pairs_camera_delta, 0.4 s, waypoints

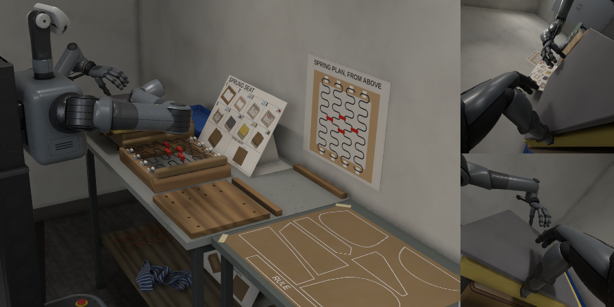R -367 -171 2576, -19 67 72, -36 -73 58, 94, tips 16 -11 123, 28 100 125, 6 100 125, -13 40 66. L -487 -269 2777, 61 75 24, -63 29 72, 95, tips 15 11 122, 28 -100 125, 6 -100 125, -17 -100 121. Base. Camera 960, 1 -93 -38

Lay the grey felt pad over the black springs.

R: position x=+31 y=-1 z=-48 rotation rx=+0.8 ry=-0.2 rz=+0.0 grip=-16 thumb thumb_x=+2 thumb_y=+14 thumb_z=+3 index index_x=+0 index_y=+0 index_z=+0 middle middle_x=+0 middle_y=+0 middle_z=+0 ring ring_x=+0 ring_y=+0 ring_z=+0 | L: position x=+32 y=+2 z=-48 rotation rx=-0.2 ry=+0.1 rz=-0.2 grip=-17 thumb thumb_x=+5 thumb_y=-13 thumb_z=+3 index index_x=+0 index_y=+0 index_z=+1 ring ring_x=+0 ring_y=+0 ring_z=+0 | base forward=+0 left=+0 turn_left=+0.1
